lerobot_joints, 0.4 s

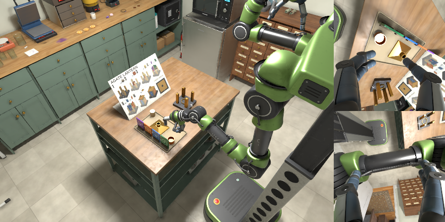R joints -4 77 128 -3 115 2, 275 -207 1551, 0 0 -100, 100 0 0, 126, tips 0 -75 146, 12 74 147, -12 74 147. L joints 5 -15 123 -21 -51 -148, 493 284 1012, 35 6 -93, 81 48 34, 59, tips 0 39 146, 12 -38 147, -12 -38 147. Torso joints 756. Base. Camera -106 807 2025, 52 -42 -74, -66 -75 -3
{"right_j1.pos": -4.4, "right_j2.pos": 76.9, "right_j3.pos": 128.3, "right_j4.pos": -3.1, "right_j5.pos": 114.8, "right_j6.pos": 2.1, "right_grip.pos": 100, "right_thumb_x.pos": 0.0, "right_thumb_y.pos": -74.8, "right_thumb_z.pos": 145.6, "right_index_x.pos": 11.5, "right_index_y.pos": 73.6, "right_index_z.pos": 146.7, "right_middle_x.pos": -11.5, "right_middle_y.pos": 73.6, "right_middle_z.pos": 146.7, "left_j1.pos": 4.5, "left_j2.pos": -15.4, "left_j3.pos": 123.4, "left_j4.pos": -21.5, "left_j5.pos": -51.3, "left_j6.pos": -147.8, "left_grip.pos": 47, "left_thumb_x.pos": 0.0, "left_thumb_y.pos": 38.9, "left_thumb_z.pos": 145.7, "left_index_x.pos": 11.5, "left_index_y.pos": -37.6, "left_index_z.pos": 146.8, "left_middle_x.pos": -11.5, "left_middle_y.pos": -37.7, "left_middle_z.pos": 146.8, "t1.pos": 756.2, "forward.pos": 0.0, "left.pos": 0.0, "turn_left.pos": 0.0}

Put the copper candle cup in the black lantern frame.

{"right_j1.pos": -3.7, "right_j2.pos": 76.8, "right_j3.pos": 128.3, "right_j4.pos": -2.7, "right_j5.pos": 114.9, "right_j6.pos": 1.7, "right_grip.pos": 100, "right_thumb_x.pos": 0.0, "right_thumb_y.pos": -74.8, "right_thumb_z.pos": 145.6, "right_index_x.pos": 11.5, "right_index_y.pos": 73.6, "right_index_z.pos": 146.8, "right_middle_x.pos": -11.5, "right_middle_y.pos": 73.6, "right_middle_z.pos": 146.8, "left_j1.pos": 4.1, "left_j2.pos": -15.2, "left_j3.pos": 123.3, "left_j4.pos": -21.9, "left_j5.pos": -51.6, "left_j6.pos": -147.4, "left_grip.pos": 47, "left_thumb_x.pos": 0.0, "left_thumb_y.pos": 39.1, "left_thumb_z.pos": 145.7, "left_index_x.pos": 11.5, "left_index_y.pos": -38.0, "left_index_z.pos": 146.9, "left_middle_x.pos": -11.5, "left_middle_y.pos": -38.0, "left_middle_z.pos": 146.9, "t1.pos": 756.2, "forward.pos": 0.0, "left.pos": 0.7, "turn_left.pos": 0.0}
